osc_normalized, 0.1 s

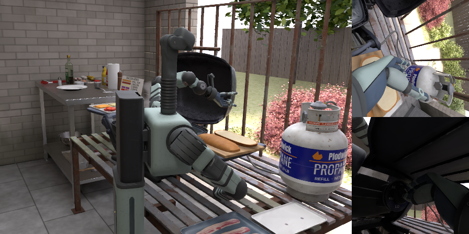R 326 276 180, -29 95 -9, 48 23 85, 7, tips 13 31 104, 17 50 105, 3 52 105, -10 52 102. L 473 273 468, 91 -42 2, -28 -58 77, 61, tips 13 10 103, 13 -89 104, 5 -36 62, -8 -34 55. Base. Camera -268 -1243 772, 26 94 -24, 96 -27 2

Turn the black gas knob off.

[0.000, 0.000, 0.000, 0.000, 0.000, 0.000, 1.00, 0.000, 0.000, 0.000, -0.002, -0.009, 0.000, -0.001, -0.008, -0.002, 0.000, 0.000, 0.000, 0.000, 0.000, 0.000, 0.000, 0.000, 0.000, -0.50, 0.000, 0.000, 0.000, 0.000, 0.000, 0.000, 0.000, 0.000, 0.000, 0.000, 0.000, 0.000, 0.000, 0.000, 0.000]
